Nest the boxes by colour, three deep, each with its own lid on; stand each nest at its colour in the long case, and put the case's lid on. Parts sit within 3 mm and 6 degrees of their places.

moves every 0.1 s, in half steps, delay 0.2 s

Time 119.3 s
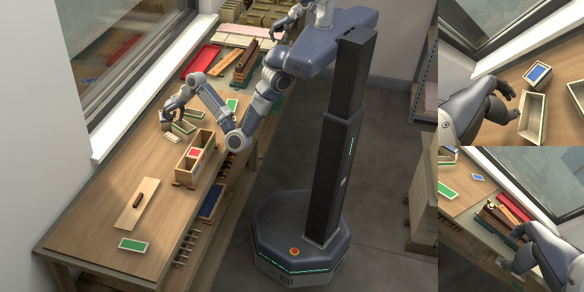C540 R574771787500600500403500525043t515517625i523576625m507576625r490541566l478539560e665749754 L448797654505600502600495493024t515473625i524433625m507433626r490459566l479461560e516786601

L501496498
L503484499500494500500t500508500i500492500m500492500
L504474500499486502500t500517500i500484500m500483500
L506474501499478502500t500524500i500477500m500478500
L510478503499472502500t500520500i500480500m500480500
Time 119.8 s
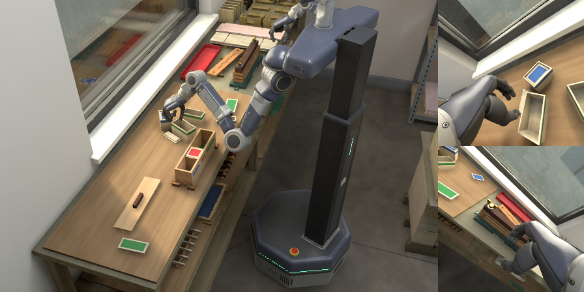C540 R574771787500600500403500525043t515517625i523576625m507576625r490541566l478539560e665749754 L448794654505600502600495498040t515480625i524426626m507425626r490459566l479461560e514785602

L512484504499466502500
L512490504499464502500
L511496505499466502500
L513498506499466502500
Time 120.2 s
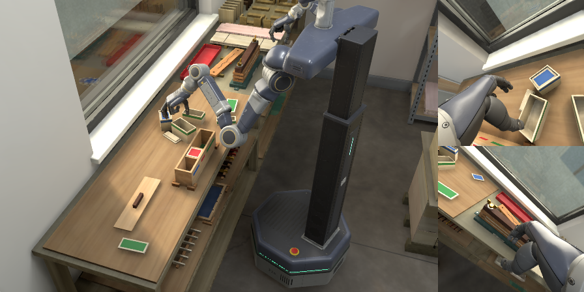C540 R574771787500600500403500525043t515517625i523576625m507576625r490541566l478539560e665749754 L450791655503600502598497520078t515499625i524406626m507406626r490459566l479461560e511784605

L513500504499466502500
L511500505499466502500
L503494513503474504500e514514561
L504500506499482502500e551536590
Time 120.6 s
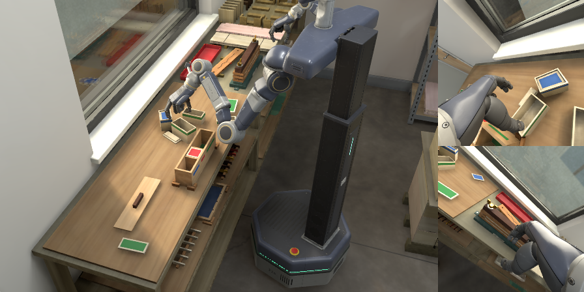C540 R574771787500600500403500525043t515517625i523576625m507576625r490541566l478539560e665749754 L452791657501600502589498545080t515500625i524406626m507406626r490459566l479461560e509783611

L512514495495486497500e554532574
L511516492496486498500e530514538
L506514496498482499500e514506521
L507526499499476502500e514506521
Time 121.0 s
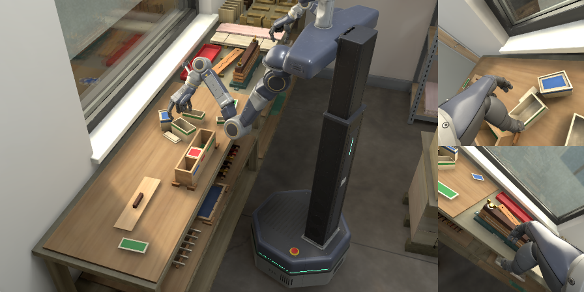C540 R574771787500600500403500525043t515517625i523576625m507576625r490541566l478539560e665749754 L454792658501600501582499557080t515500625i524406626m507406626r490459566l479461560e516788626

L508538502499478502500e522510518
L505542503500486500500e525510513
L502536501500494500500
L501524498
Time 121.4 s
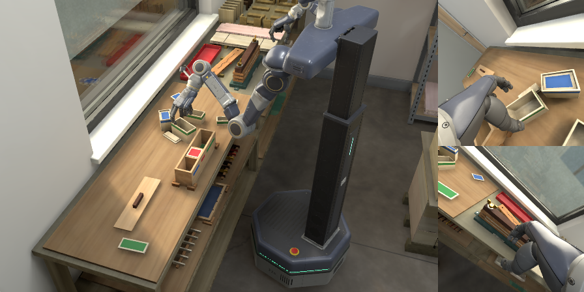C540 R574771787500600500403500525043t515517625i523576625m507576625r490541566l478539560e665749754 L455798658500600500572500569080t515500625i524406626m507406626r490459566l479461560e520790630

L501510498
L501504498
L501502498
hold
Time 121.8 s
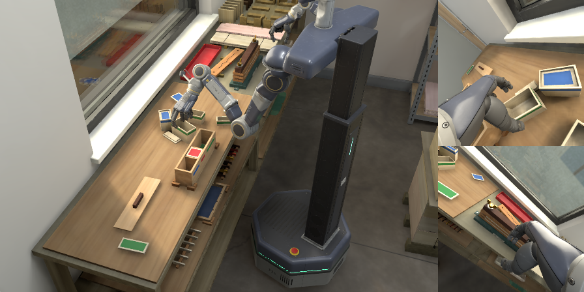C540 R574771787500600500403500525043t515517625i523576625m507576625r490541566l478539560e665749754 L455803658500600500571500570080t515500625i524406626m507406626r490459566l479461560e523791630

hold
L502510496t500499500i500502500m500502500
L502522496t500497500i500504500m500504500
L501526498i500504500m500504500
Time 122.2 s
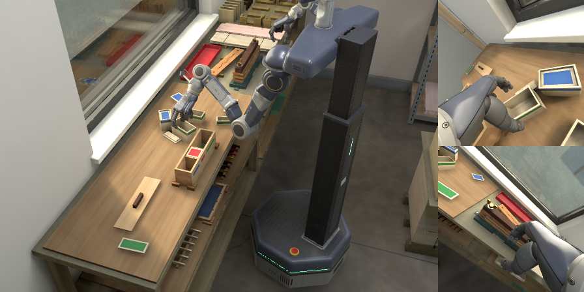C540 R574771787500600500403500525043t515517625i523576625m507576625r490541566l478539560e665749754 L455803658500600500571500570079t515500625i524406626m507406626r490459566l479461560e523791630

L501522498t500497500i500504500m500504500
L501516498t500497500
L501510498t500499500i500501500
Lt500492500i500504500m500505499r500500498l500499498
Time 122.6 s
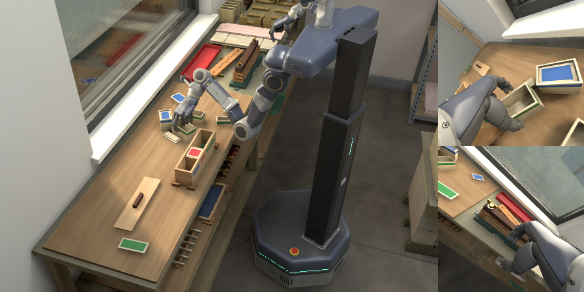C540 R574771787500600500403500525043t515517625i523576625m507576625r490541566l478539560e665749754 L455809658500600500571500570071t515497625i524411626m507410626r490459566l479461560e526793629

Lt500499500i500501500m500501500r500501500l500499500
Lt500492500i500505500m500505499r500500499l500500499
Lt500503500i500498500m500498500r500500501l500500501
Lt500499500i500503500m500504500
Lt500492500i500504500m500505501
Lt500491499i500510499m500505500
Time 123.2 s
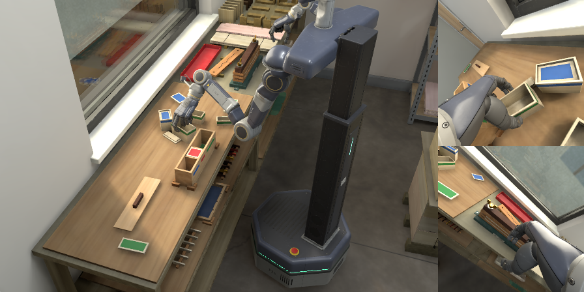C540 R574771787500600500403500525043t515517625i523576625m507576625r490541566l478539560e665749754 L455810658500600500571500570063t515492625i524414626m507414625r490460565l478461559e526793629

Lt500497500i500504500m500505500
Lt500501500i501500500m500501500
Lt501492499i500502500m500504499r500500499l501500499
Lt501482497i499507499m500507498r500500497l501500497
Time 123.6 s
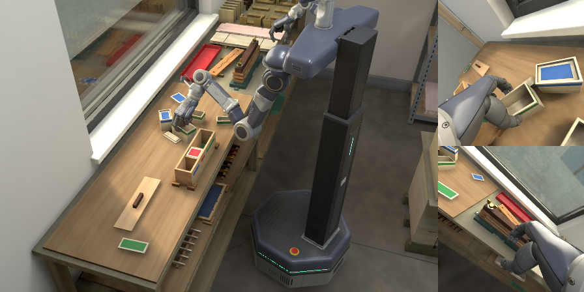C540 R574771787500600500403500525043t515517625i523576625m507576625r490541566l478539560e665749754 L455810658500600500571500570053t515487625i524419625m507419625r490460566l478461560e526793629

Lt502477496i499510499m499510498
Lt501480497i499510499r500500497l501500497
Lt501478496i499513498m499513497r500500497l501500498
Ll500500498
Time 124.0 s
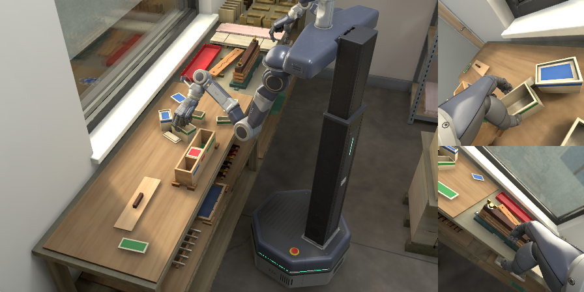C540 R574771787500600500403500525043t515517625i523576625m507576625r490541566l478539560e665749754 L455810658500600500571500570051t515485624i524419625m506419625r490460563l479460557e526793629

Li499512499r500500497l500500498
hold
L499496497m500511498r500499497l500499498
L501476498
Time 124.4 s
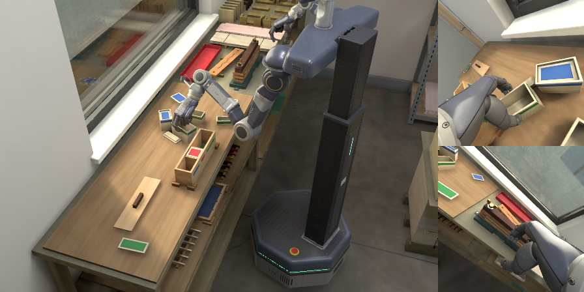C540 R574771787500600500403500525043t515517625i523576625m507576625r490541566l478539560e665749754 L455810658500600500571500570051t515486624i523420625m506420625r490460560l479460554e526793629

L499456493
L488454470r500499498l500499498
L474466440
L465480418500502500500
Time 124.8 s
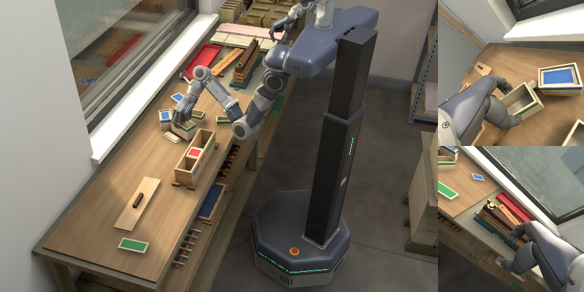C540 R574771787500600500403500525043t515517625i523576625m507576625r490541566l478539560e665749754 L455803657500600500571500570051t515486624i523420625m506420625r490459558l479459552e524792630

L461494404t501478496r499498499
L458502401
L459506403499500502500
L463516412
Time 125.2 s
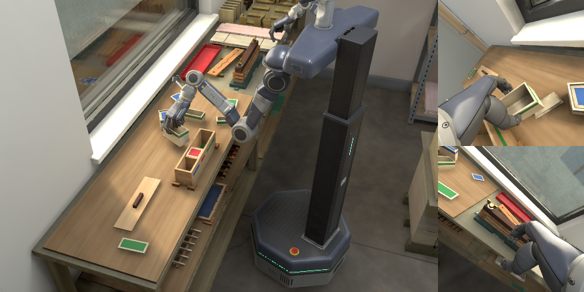C540 R574771787500600500403500525043t515517625i523576625m507576625r490541566l478539560e665749754 L446800636500600500572500570051t515486624i523420625m506420625r490457556l478459551e523792624

L469528424
L480534447499500502500
L489534472
L496524489
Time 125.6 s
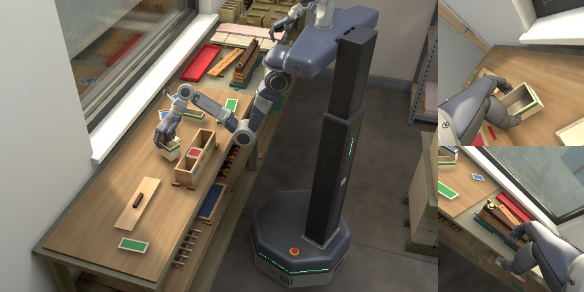C540 R574771787500600500403500525043t515517625i523576625m507576625r490541566l478539560e665749754 L439805621500600500572500569051t515486624i523420625m506420625r490457556l478459551e524792621

L501514498
L500506500
L500502500
hold
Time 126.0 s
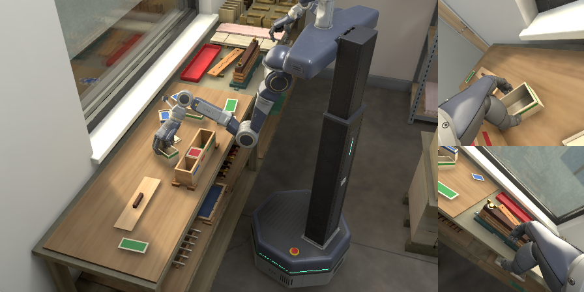C540 R574771787500600500403500525043t515517625i523576625m507576625r490541566l478539560e665749754 L438810619499600499572501569051t515486624i523420625m506420625r490457556l478459551e526793620

hold
Lt500489499i500506500m500506499
Lt500501500i500501500m500501500
L501498498t500501500i500499500m500499500
Lt500502500i500497500m500497500
Lt500502500i500496500m500496500
Lt500505500i500495500m500495500r500501502l500501501
Lt500504500i500497500m500497500r501504503l501503503
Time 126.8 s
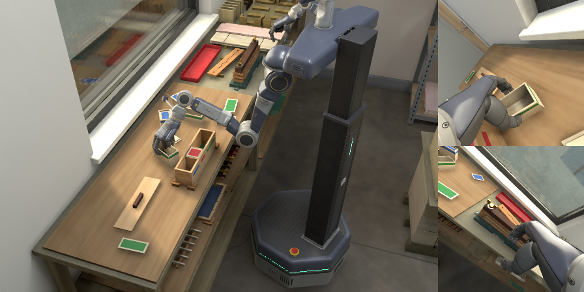C540 R574771787500600500403500525043t515517625i523576625m507576625r490541566l478539560e665749754 L438810619499600499572501569055t515488624i524418626m506418625r490457556l478459551e526793620

Lt500502500i500499500r500501505l501502505
Lr500501504
Lr500499505
L501496498l500499503
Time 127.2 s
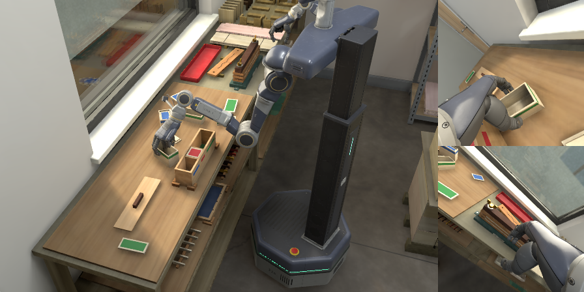C540 R574771787500600500403500525043t515517625i523576625m507576625r490541566l478539560e665749754 L438810619499600499572501569063t515492624i524414626m506414625r490460559l479461554e526793620

L501488498r500500503l500500504
L501478498r500500502l500500502e487496494
L501468498l500500501
L502470496r500501501
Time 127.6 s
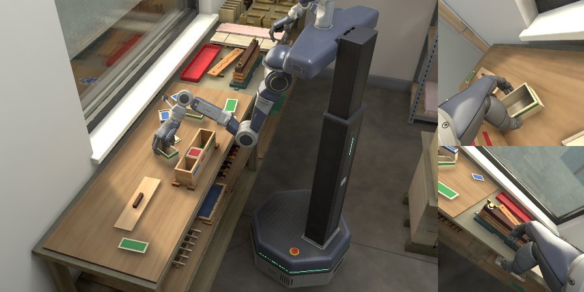C540 R574771787500600500403500525043t515517625i523576625m507576625r490541566l478539560e665749754 L438809619499600499572501569063t515492624i524414626m506414625r490459564l478460558e526793620

L501484498r500501501
Ll501500501
hold
hold
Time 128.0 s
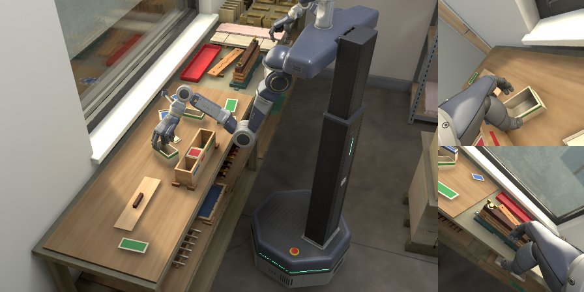C540 R574771787500600500403500525043t515517625i523576625m507576625r490541566l478539560e665749754 L438803619499600499572501569063t515492624i524414626m506414625r490460566l478461559e523792619

Li500499500m500501500
Lt500505501i498494501m499512496
Lt500512500i495487500m499533479
Lt501517499i494484498m500538461
Lt501515498i494487497m500526457
Li496493498m501510472
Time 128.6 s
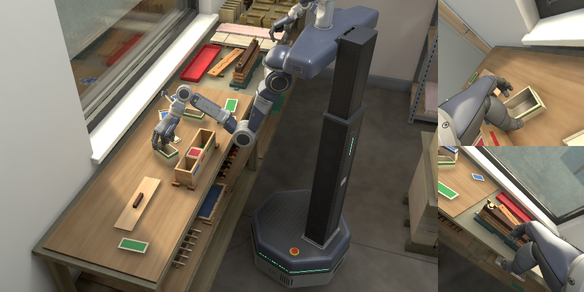C540 R574771787500600500403500525043t515517625i523576625m507576625r490541566l478539560e665749754 L438803619499600499572501569064t514498625i522407626m506430619r490460566l479461560e523792619

Lt500503499
Lm500500496
Lm500500498
hold
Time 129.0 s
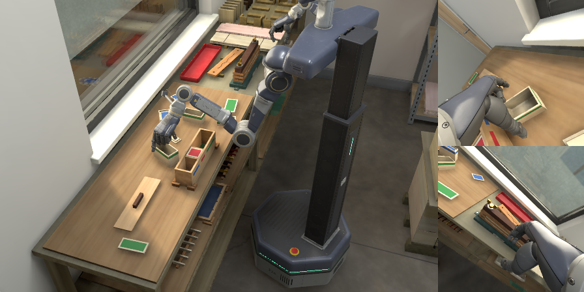C540 R574771787500600500403500525043t515517625i523576625m507576625r490541566l478539560e665749754 L438803619499600499572501569072t515512623i515394624m506457576r490460566l479461560e523792619

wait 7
L502478505t500489502i500512502
L504458518t500484501i500518499
L509456545500498500500t500485498i500515496
L513466572t500490493i500512487
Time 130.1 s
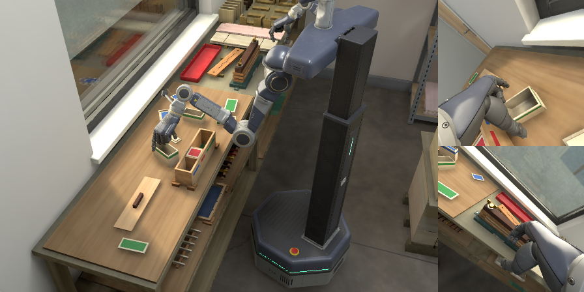C540 R574771787500600500403500525043t515517625i523576625m507576625r490541566l478539560e665749754 L438802619499600499572501569068t515510624i515397624m506457574r490460566l479461560e522792619

L515482590500496500500t500489486i500511484
L517500596t501490485i500505491
L514530588501496498500t500495491i501503495
L512556573t499499498i500500499
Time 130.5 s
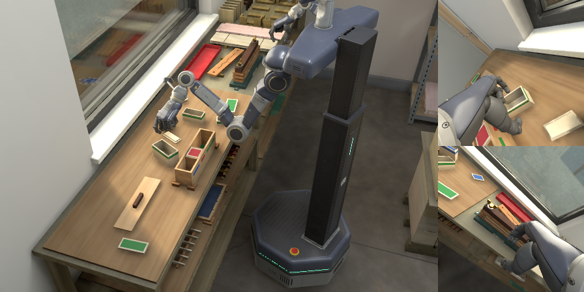C540 R574771787500600500403500525043t515517625i523576625m507576625r490541566l478539560e665749754 L440794634499600499571501571038t516491617i515420613m506457574r490460566l479461560e517789625

L509572549t499496500i500505498m500500498r500500499l500500499
L506578528t500498499i500501500m501500500r499500500
L504566511t501493497i501506498m500500498r500500498l500500498
L501548503t501500498i500499500m500500501r500500501l500500501
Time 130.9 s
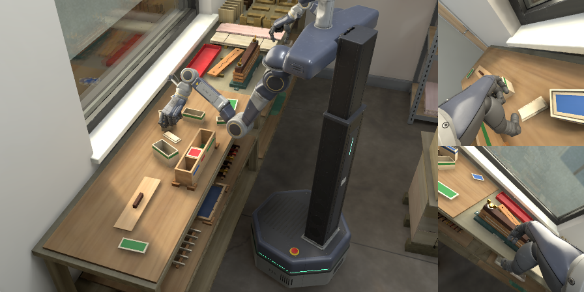C540 R574771787500600500403500525043t515517625i523576625m507576625r490541566l478539560e665749754 L443805651500600499569501572030t515485609i516423608m506457574r490460566l479461560e519790630

L501528498r500500501
L501514498l500500501
L501506498
hold
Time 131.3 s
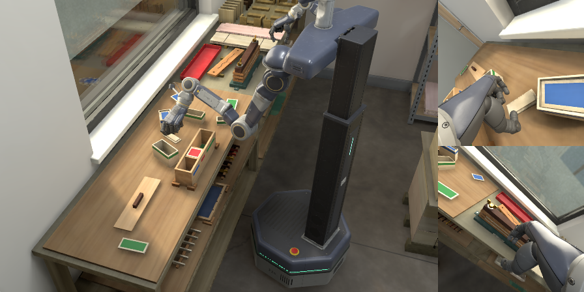C540 R574771787500600500403500525043t515517625i523576625m507576625r490541566l478539560e665749754 L443817653500600499569501572026t516482607i516425608m506457574r490460566l479461560e523791629

hold
L499500497
hold
hold
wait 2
